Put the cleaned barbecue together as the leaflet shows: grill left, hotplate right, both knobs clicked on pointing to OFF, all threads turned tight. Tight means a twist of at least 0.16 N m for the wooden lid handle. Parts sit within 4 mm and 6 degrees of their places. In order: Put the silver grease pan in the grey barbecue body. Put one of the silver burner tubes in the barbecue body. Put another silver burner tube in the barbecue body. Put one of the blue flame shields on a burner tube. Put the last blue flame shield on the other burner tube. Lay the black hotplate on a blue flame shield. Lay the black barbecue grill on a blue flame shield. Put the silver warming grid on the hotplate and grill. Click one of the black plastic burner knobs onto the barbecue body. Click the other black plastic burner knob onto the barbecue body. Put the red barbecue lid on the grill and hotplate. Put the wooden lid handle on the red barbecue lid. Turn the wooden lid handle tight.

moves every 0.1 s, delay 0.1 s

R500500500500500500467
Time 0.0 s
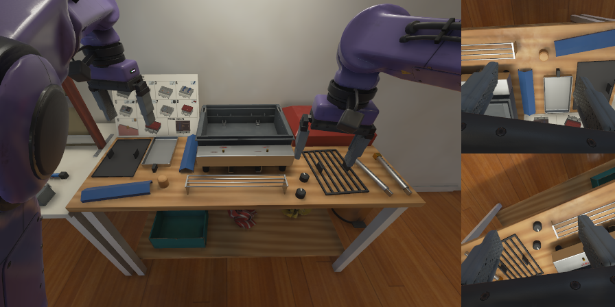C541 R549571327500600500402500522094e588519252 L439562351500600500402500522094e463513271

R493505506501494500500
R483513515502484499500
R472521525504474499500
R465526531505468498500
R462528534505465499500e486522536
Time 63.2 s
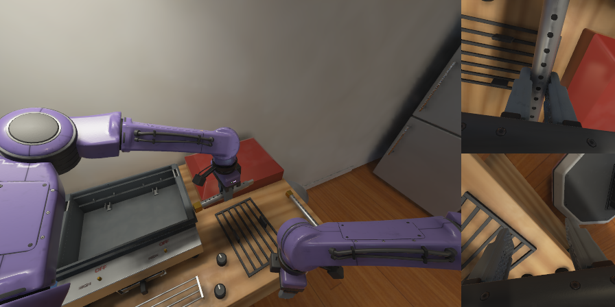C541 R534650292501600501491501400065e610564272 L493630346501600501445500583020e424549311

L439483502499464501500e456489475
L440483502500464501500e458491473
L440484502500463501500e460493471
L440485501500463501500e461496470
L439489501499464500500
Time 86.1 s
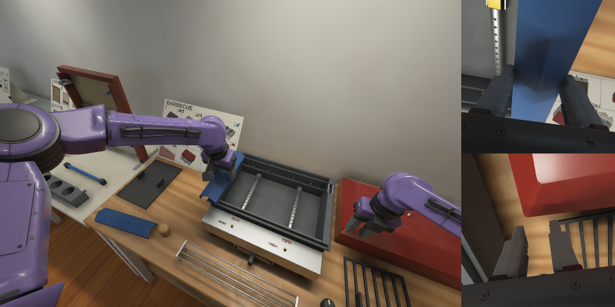C541 R596646324489599505590512458029e630582242 L497624364514597522409503542058e422545309

L568496484e557498505
L568497484501501500500e557501502
L568498483e557505500
L567499483501501501500e559508496
L567501484e560513494
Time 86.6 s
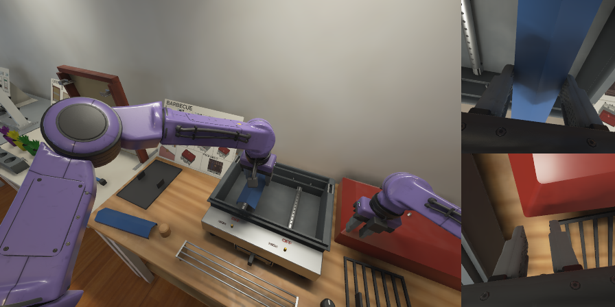C541 R596646324489599505590512458029e630582242 L526623357512597522409502542058e446544311

L566505484e561518491
L563513485501500500500e559524489
L556521487e554528488
L538529491e538527492
L519532496e521522497
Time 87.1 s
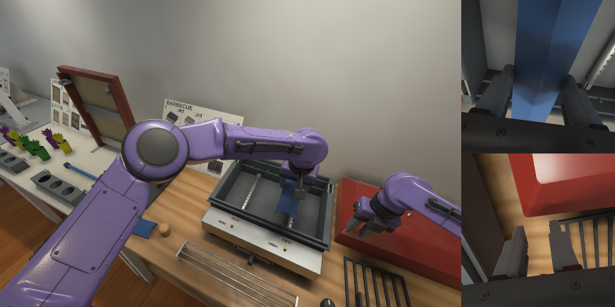C541 R596645324489599505590512458029e630581242 L551626351511597523410500543058e472553307

L505524500
L499513501
hold
hold
hold
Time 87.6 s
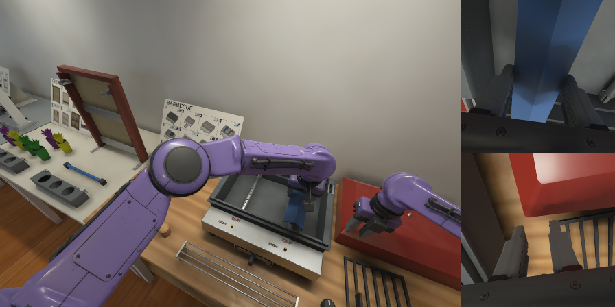C541 R596646324489599505590512458029e630582242 L558636349511597523410500543058e477559306

hold
L499500501499500499500
L499501501498500497500
L499505501
L499510500
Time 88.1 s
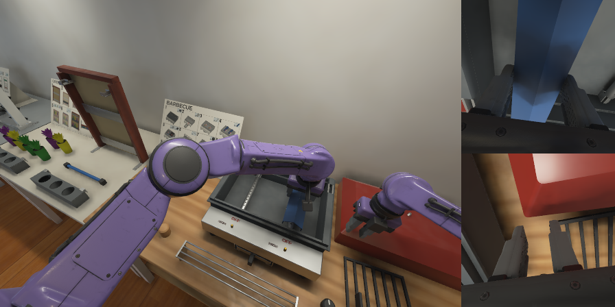C541 R596646324489599505590512458029e630582242 L558636350512597522410502543058e477559307

L500514499
L500516499
L500516499
L500516500
L500515500
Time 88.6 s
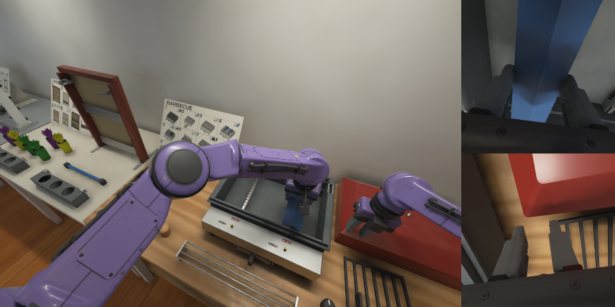C541 R596646324489599505590512458029e630582242 L558642350514597521410503543058e477561307

L499515500
L499510500
hold
hold
hold
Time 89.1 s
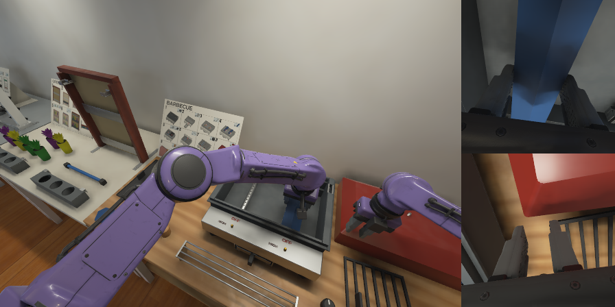C541 R596646324489599505590512458029e630582242 L558647350514597521410504543058e478564308

L500502499500500501510
L500502499500500501508
hold
hold
L499497500
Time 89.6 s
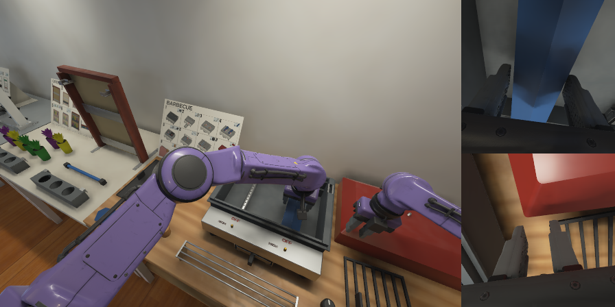C541 R596646324489599505590512458029e630582242 L558647350514597521410503543066e478564307

L499483500500498500500e496493501
L496468500500496500500
L484455500500491500500
L468451499500485500500
L450459498500481500500e461451499
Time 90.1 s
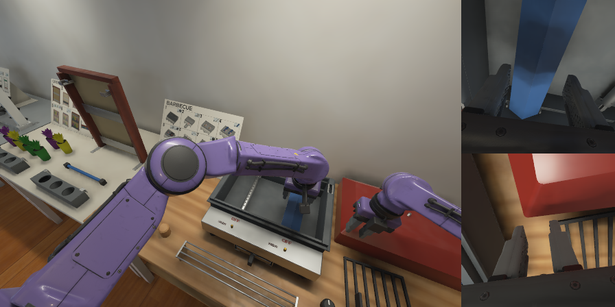C541 R596646324489599505590512458029e630582242 L555637350512597522407503537066e475559307

L437470497500479500500e454453498
L429484497499478501500e451460496
L426492497499478501500e452464494
L426498496499478501500e454469491
L426500496499478501500e456473489
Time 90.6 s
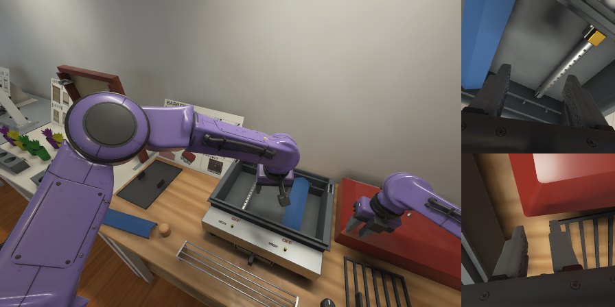C541 R596646324489599505590512458029e630582242 L529627349505597525400504507066e457540306

L425503495499478501500e458477487
L425503496499478502500e459480486
L425504495500479502500e460482485
L425504495500478502500e460484484
L425504495500478501500
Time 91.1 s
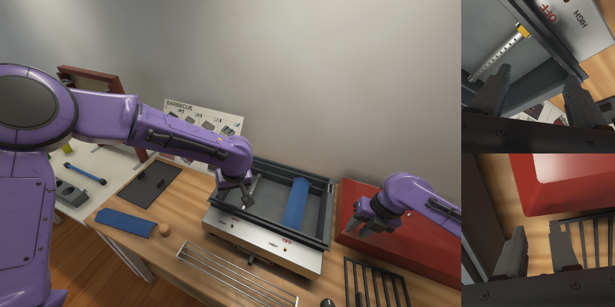C541 R596646324489599505590512458029e630582242 L498628347497597526403503476066e439530301

L425504495499478501500
L425504495499479501500e462492480
L425505495499478501500e462495480
L426505495499478501500e462497479
L426505495499478501500e464498478
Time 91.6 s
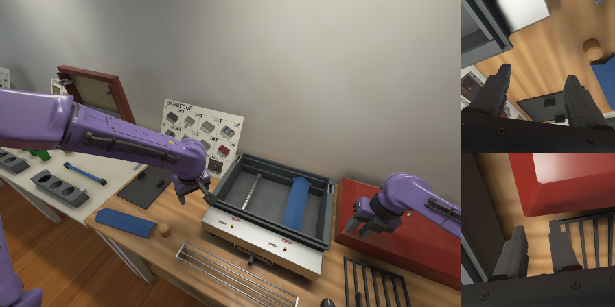C541 R596646324489599505590512458029e630582242 L466629345489597523415502447066e422525293

L426506495499478501500e467499478
L426508494500478502500e469501479
L427513494500479502500e473504483
L429519494499479502500e477506488
L434529495499478501500e483510497
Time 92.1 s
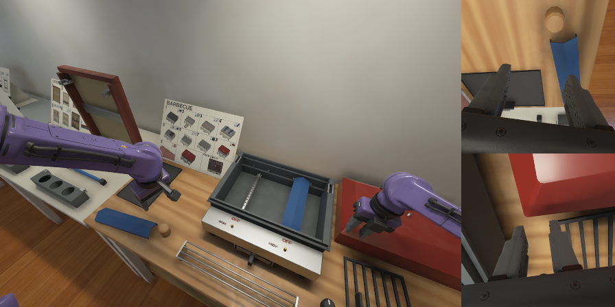C541 R596646324489599505590512458029e630582242 L436633343482597518435502424066e407525284

L440539496499478501500e489514508
L451550496500478501500e497519521
L462557496500479501500e503523530
L476556497500482501500e508525534
L486548498500487501500e510524531
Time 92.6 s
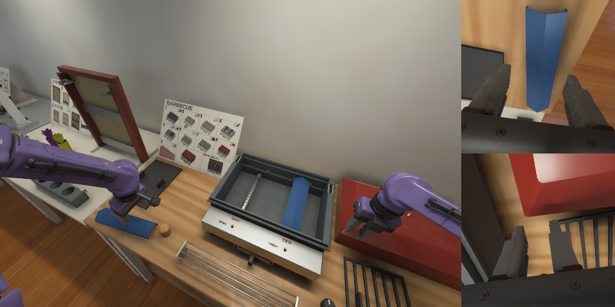C541 R596646324489599505590512458029e630582242 L415651341477597510462500407066e402532287

L494531499500492501500e508516521
hold
hold
L500501499
hold
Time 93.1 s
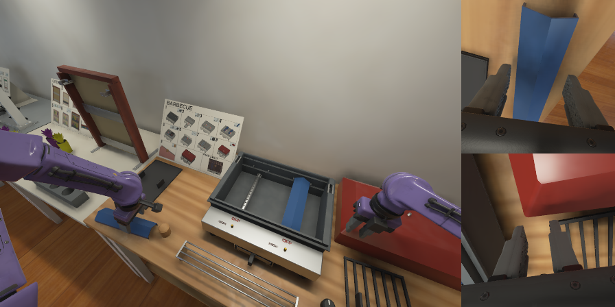C541 R596646324489599505590512458029e630582242 L412661341475597507471500404066e405538296

hold
L500509501
L500518501
L500524501
L499524501e503515513
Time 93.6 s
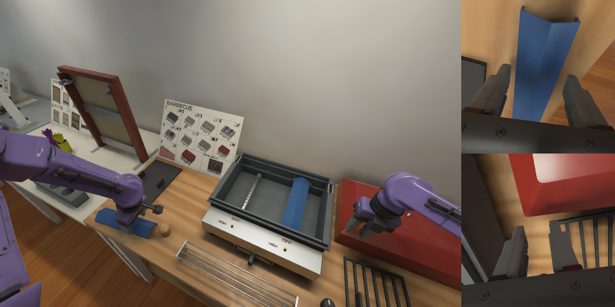C541 R596646324489599505590512458029e630582242 L412665341475597507471500404066e406539298

L500516500
hold
hold
hold
L500500500
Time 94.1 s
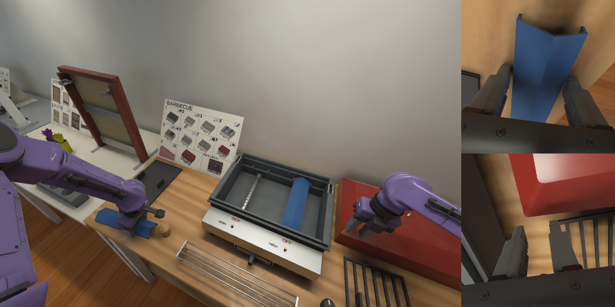C541 R596646324489599505590512458029e630582242 L412670341475597507471500404066e407544301

L500500500500501500460
L500500500500501500460
L500500500500501500460
L500500500500500500490
L500500500500500500490
L500500500500500500490
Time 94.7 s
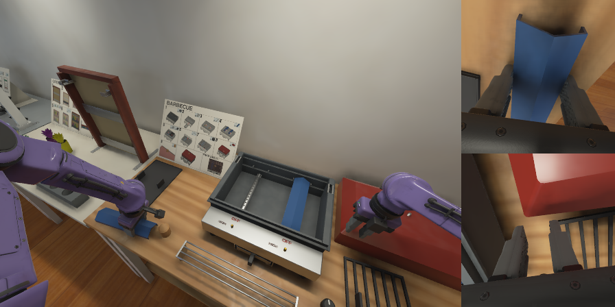C541 R596646324489599505590512458029e630582242 L412670341475597507471500404057e407544301

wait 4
L501483500500504500500
L503466501500508500500e491479478
L511448503501516500500e488470468
L520441503500521500500e489470465
L533442505500526501500e495473470
L544447507499527501500e500479478
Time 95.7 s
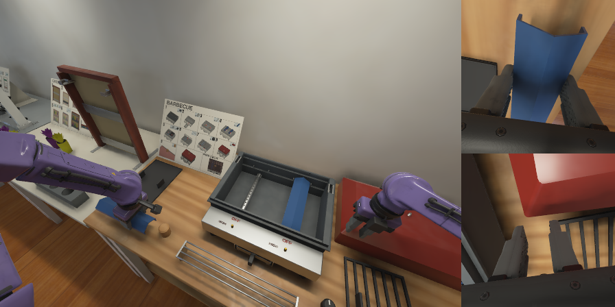C541 R596645324489599505590512458029e630582242 L415656342477597512456501410057e404535292

L553455509499528501500e506485488
L559462510500528500500e510489496
L563468510500528500500e514493503
L566473510500528500500e517496509
L567477510500528500500e520498513
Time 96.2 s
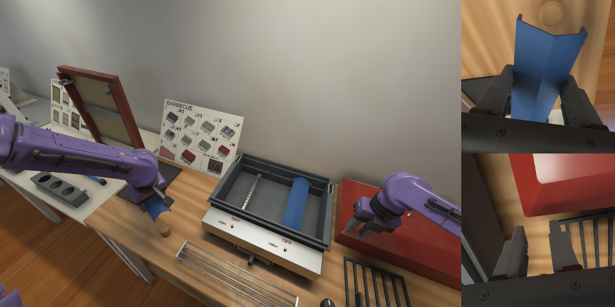C541 R596646324489599505590512458029e630582242 L437637345483597520424500434057e406528287

L568479510500528500500e522500516
L569480510500528499500e524501517
L570481510500528499500e525503518
L570481510501528499500e527505518
L570482509501528500500e528507519
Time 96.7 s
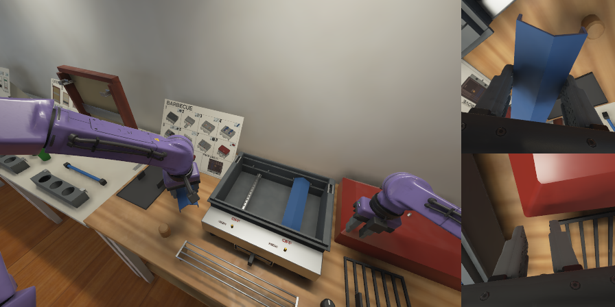C541 R596646324489599505590512458029e630582242 L465629350492597524405499470057e415528293

L570483509501528499500
L570485509500528499500
L571490510500528499500
L570498509500528499500e538519523
L563515508501527499500e535527525
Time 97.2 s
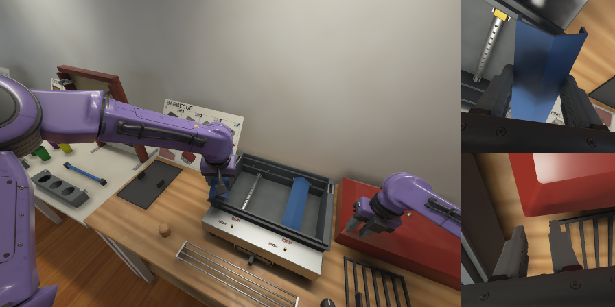C541 R596646324489599505590512458029e630582242 L495622354502597525401500511057e428532301

L552530506501525499500e529532524
L532540504501518499500e521530520
L516539502501510499500
L505527500
hold
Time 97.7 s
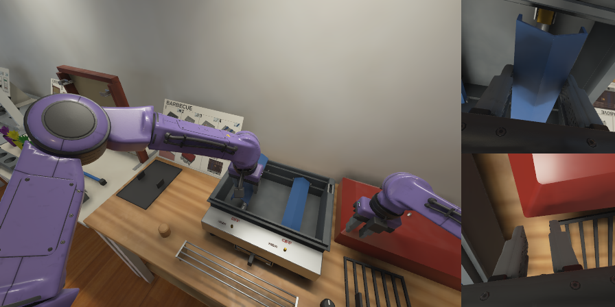C541 R596646324489599505590512458029e630582242 L514633356510597523409500542057e440543310

hold
hold
hold
L499500501500500499500
L499501502
L499505502
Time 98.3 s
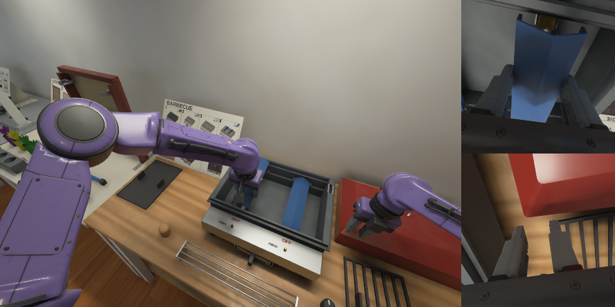C541 R596646324489599505590512458029e630582242 L514637356511597523409500542057e441545311

L500510501501500499500
L500515500
L500516500
L500516499
L500515500
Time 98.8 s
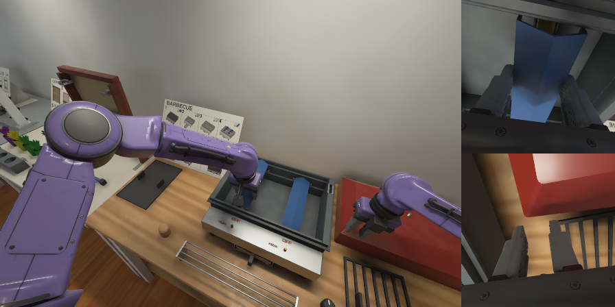C541 R596646324489599505590512458029e630582242 L514641357512596523409501542057e442547312

L500516500e503510504
L500515500
L500510500
hold
hold
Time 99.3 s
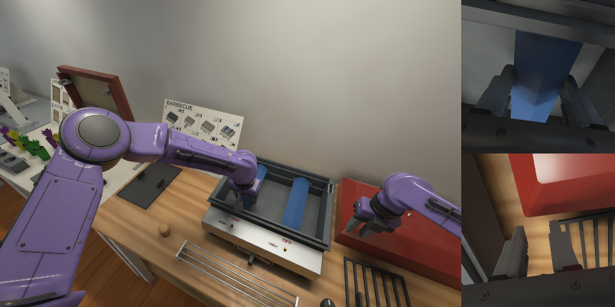C541 R596646324489599505590512458029e630582242 L514647357512596524409501542058e443550313

hold
hold
L500502500500500500510
L500502500500500500508
hold
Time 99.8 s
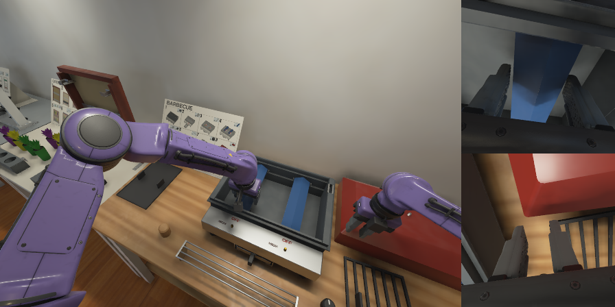C541 R596645324489599505590512458029e630582242 L514648357512596524409500542068e444550314

hold
L500492499
L500478499
L496463501499500500500
L489452503498500500500e479481491
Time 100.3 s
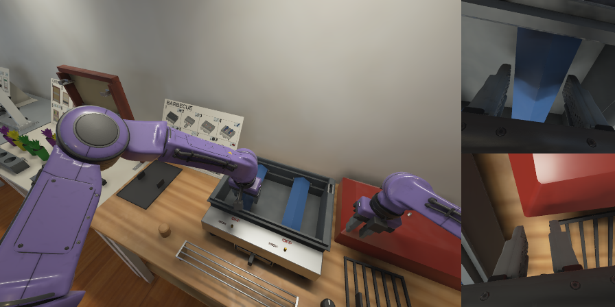C541 R596645324489599505590512458029e630582242 L514646357512596524409500543066e443549313

L475453508497500501500e470485492
L460461514496500502500e462491493
L447475519496500502460e459498494
L440488522496500502460e458504494
L437498523496500502461e460509495
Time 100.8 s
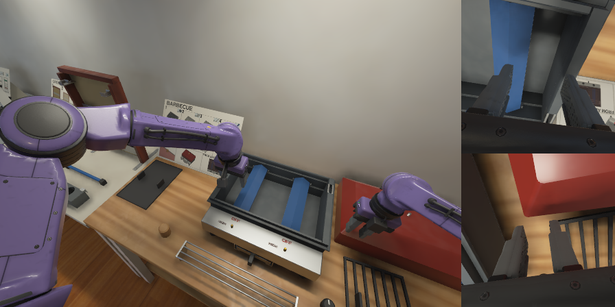C541 R596646324489599505590512458029e630582242 L500628362510597520409501542045e431543310

L436503523495500503500e463513496
L436506523495500503500e466515496
L436509523496500503500
L437511522496500502500
L436510523496500502500
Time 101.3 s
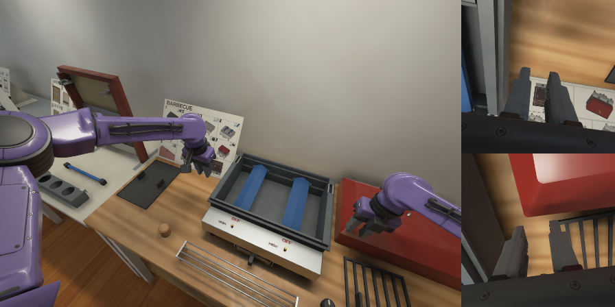C541 R596646324489599505590512458029e630582242 L474630371507599514410501543022e415548308

L437510522496500502500e479517497
L437511522496500503500e482518498
L438515522496500503500
L439518522497499503500
L441523522497499502500
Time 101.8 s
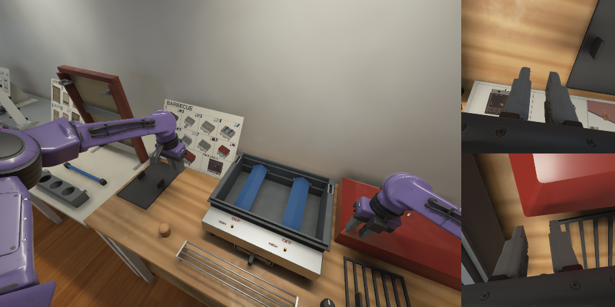C541 R596646324489599505590512458029e630582242 L447635381504600507410501543022e406555306

L443528521497500502500
L449536518496500502500
L457545515496500503500e510534512
L469548511497500503500
L481546506498500502500
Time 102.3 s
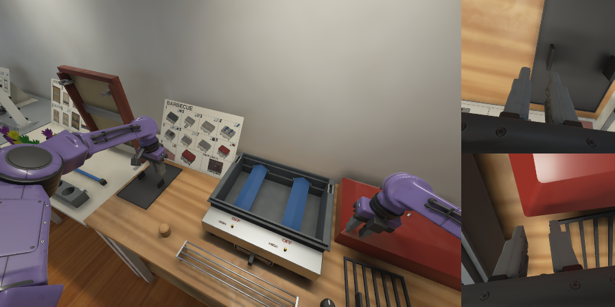C541 R596646324489599505590512458029e630582242 L425649389502600501409501542022e407566310

L492534503
L498520501
hold
hold
hold
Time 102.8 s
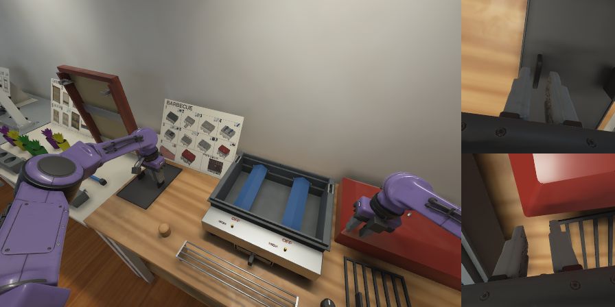C541 R596645324489599505590512458029e630582242 L421660390500600500409500542022e410574313

hold
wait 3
L501500499
hold
hold
hold
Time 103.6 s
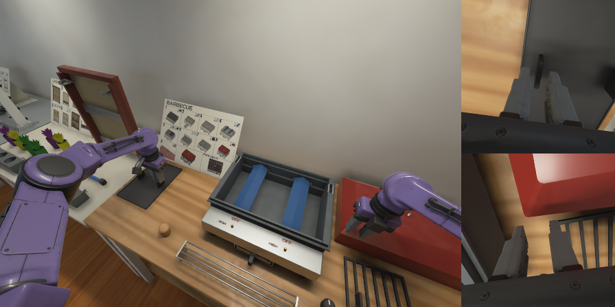C541 R596645324489599505590512458029e630582242 L422660390500600500409500542022e410574312

L499501501
L499503501
L499510501499500501500
L500516500
L500519500
L500518500
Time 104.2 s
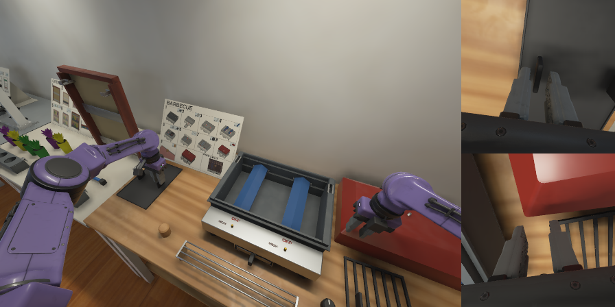C541 R596645324489599505590512458029e630582242 L421664390499600499409500542022e412576313

L500512500
hold
L500502500501500500500
hold
hold
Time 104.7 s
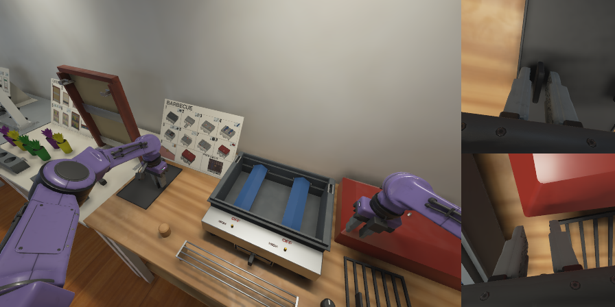C541 R596645324489599505590512458029e630582242 L421668390499600499409500542022e413579314

L500500500500500500478
hold
hold
hold
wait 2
L500483500500505500500
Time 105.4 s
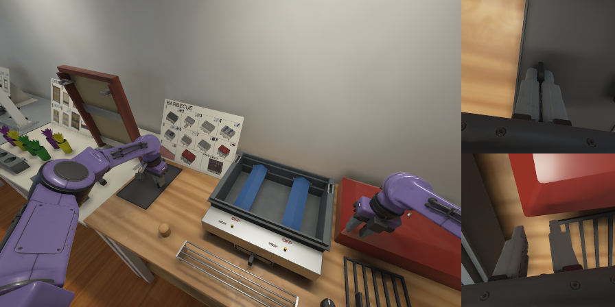C541 R596645324489599505590512458029e630582242 L421668390500600500409500542007e413579314

L502466499500511500500
L509446498500521500500e485472492
L517435496502529502500
L528430493502534502500
L537435491502536501500
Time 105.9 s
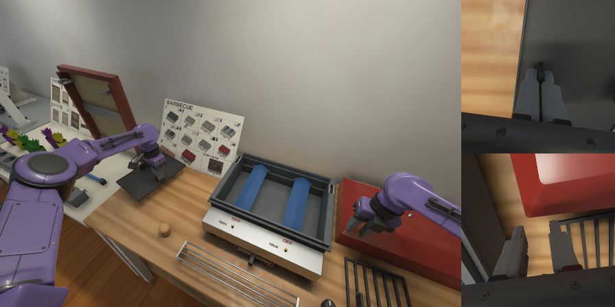C541 R596645323489599505590512458029e631581241 L424656388501600498420502560007e410572311

L545443489502536501500
L551452487502536501500
L555457485502536501500e506482499
L559461484502536500500e510485501
L560465484502536500500
